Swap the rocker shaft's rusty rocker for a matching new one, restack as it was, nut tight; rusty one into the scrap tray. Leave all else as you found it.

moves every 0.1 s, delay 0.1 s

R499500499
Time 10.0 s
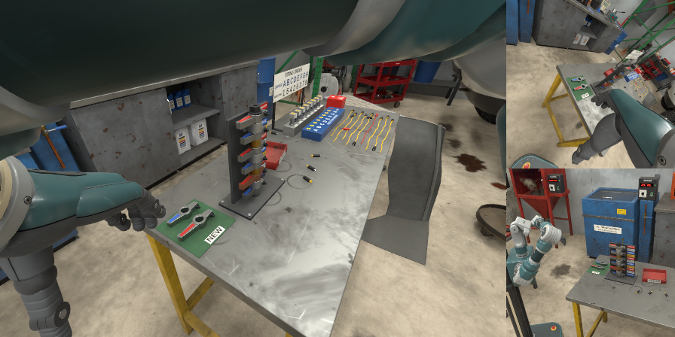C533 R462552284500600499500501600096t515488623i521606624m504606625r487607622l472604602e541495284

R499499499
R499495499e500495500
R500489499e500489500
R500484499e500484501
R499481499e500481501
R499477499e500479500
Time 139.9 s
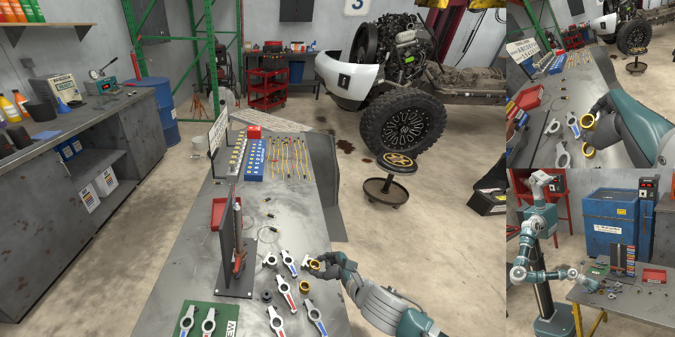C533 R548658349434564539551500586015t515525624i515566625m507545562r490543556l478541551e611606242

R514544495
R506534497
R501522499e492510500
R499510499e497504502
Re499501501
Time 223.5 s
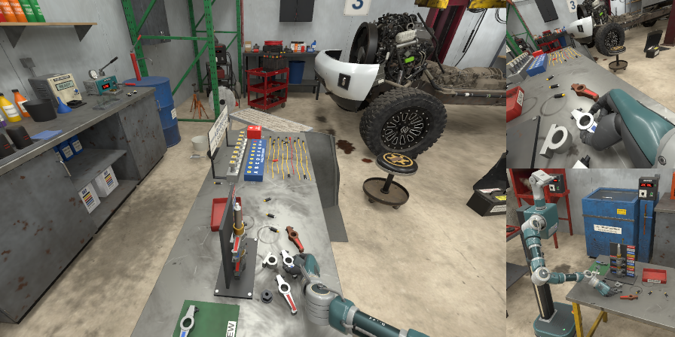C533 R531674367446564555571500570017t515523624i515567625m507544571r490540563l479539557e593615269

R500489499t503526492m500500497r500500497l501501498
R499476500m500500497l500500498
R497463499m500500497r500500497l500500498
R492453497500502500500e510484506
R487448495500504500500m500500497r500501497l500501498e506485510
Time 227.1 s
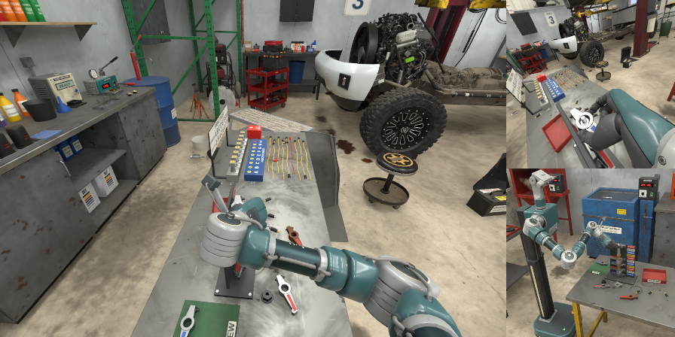C533 R490613362464566566586497550018t517523624i517567626m506545563r490543556l478542551e563602301

R499531499e503513491
R499520499e502508494
R500509498e501503497
hold
R499499499
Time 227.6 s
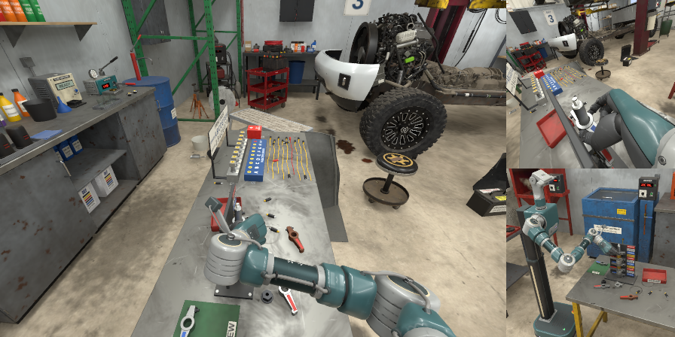C533 R490622362464566566586497550018t517523624i517567626m506545563r490543556l478542551e564606299

hold
R499499499t503520495i501481494
Rt501507499i500493499
Rt500499500i501500500
Rt500499500i501501500
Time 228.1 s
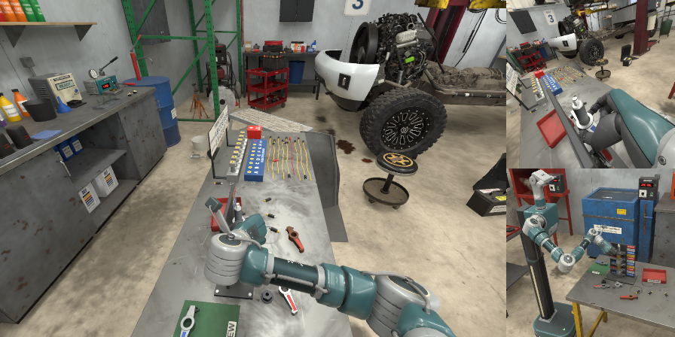C533 R490622362464566566586497550020t516522625i517569626m506545563r490543556l478542551e564606299

Rt501498500i501502500
Rt501497500i500502500
Rt501494500i500505500m500500502r500499501l500499501
Rt500494500i499505500m500499506r500499502
Ri498503499m500498507r500500505l501498505
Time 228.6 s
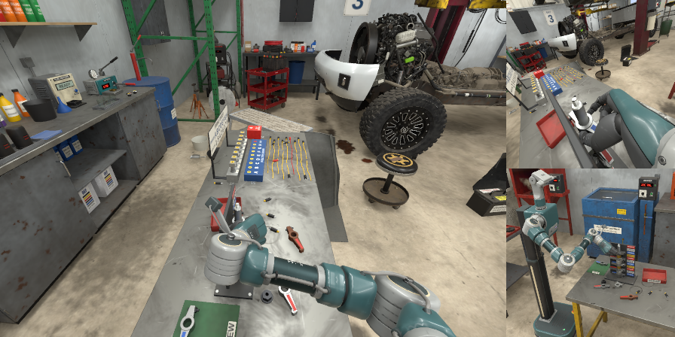C533 R490622362464566566586497550024t516520624i517574626m506544565r490542557l478541551e563606299

Rt499495500m500499507r500499504l501499504
R498499498t499495500m500500506r500498507l501498504
R500492497t499494500r500499505l501499503
R504486495i500501500r500499504
R511485492r500500502l500500502
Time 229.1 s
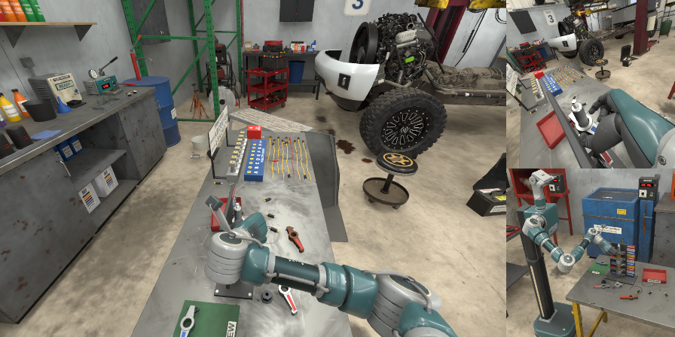C533 R491618361464566566586497550028t514516624i515575625m506543574r490540565l479539558e565605299

R518488489t501500500
R525494487t501503500l500500501e525496492
R525500487l500500501e527497490
R515508490501500499500t500503500
R502514495
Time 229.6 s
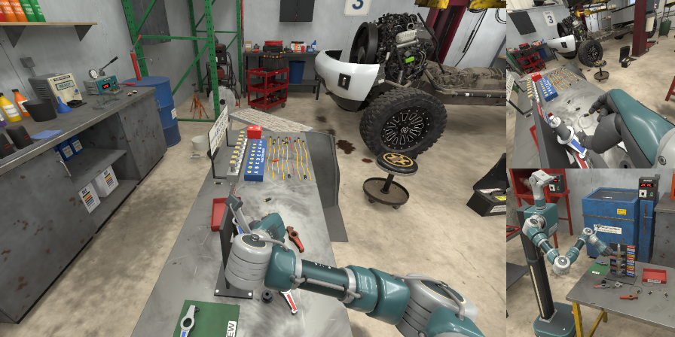C533 R502617356464566566586496550027t515517624i515575625m506543574r490540566l478538559e575604295

R490511499
R486504500
R493500498
R506499496
R523498493e524495490
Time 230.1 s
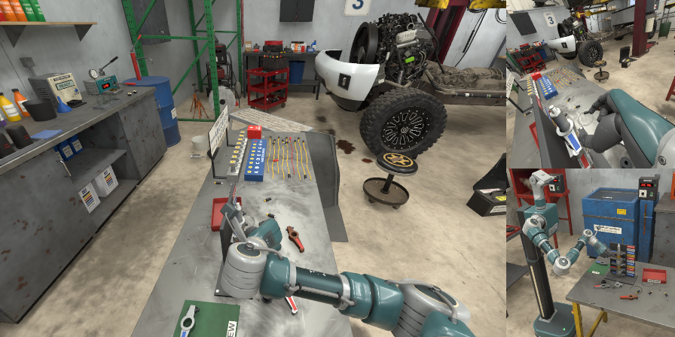C533 R501619355465566566586496550026t515519624i515575625m506543574r490540566l478539559e574606294

R535499492e536492484
R537507494500497500500e541492477
R531517499500493501500e541493473
R521529506500488501500
R513540512499484501500
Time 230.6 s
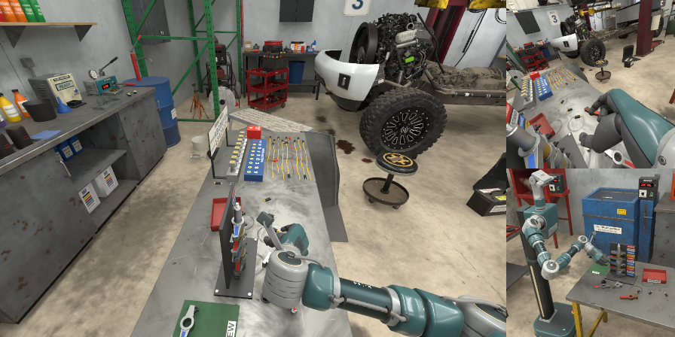C533 R516626355457565563581497559026t515519624i515575625m506543574r490540566l478539559e593602283

R508545514499482501500
R506546515500482501500e516496483
R505546515500482501500e510497489
R505546515500482501500e506500492
R505545512500484501500e500505495
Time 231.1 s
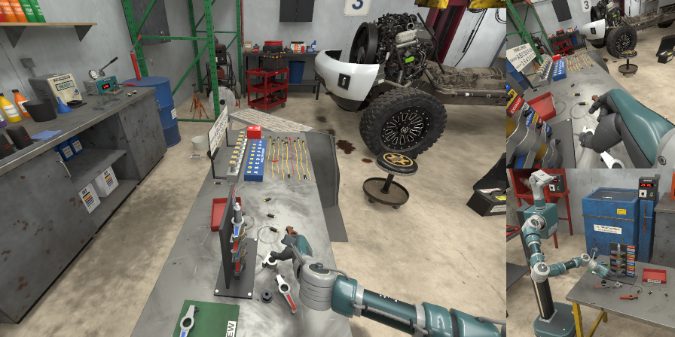C533 R519651362438565544558499582026t515519624i515575625m506543574r490540566l478539559e600602274

R504542510500488501500e495509498
R501533506500493501500
R499522502500497500500
R498510500
R499503499
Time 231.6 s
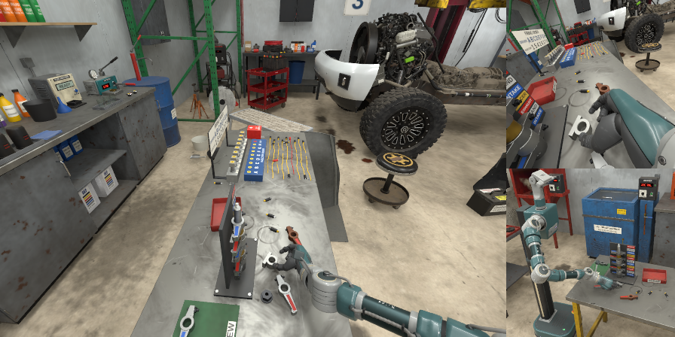C533 R520666365432564536547500588026t515519624i515575625m506543574r490540566l478539559e598607273

hold
hold
R499499499
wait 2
R496503501t500496500i500504500
R492507503500501500500
R488511504500503500500
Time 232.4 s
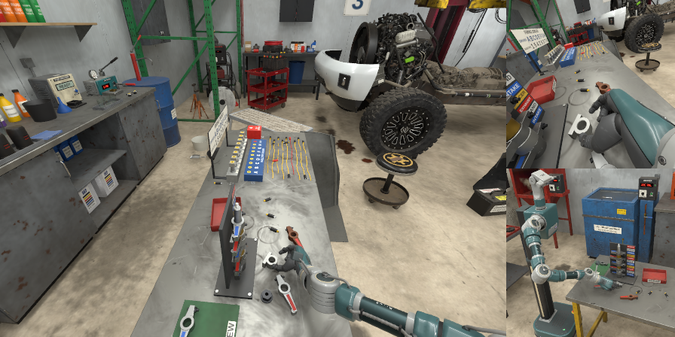C533 R519668366433564537548500588030t515516624i515578625m506543574r490540566l478539559e596608274

R486513505500503500500
R489513504500502499500
R492510503
hold
hold
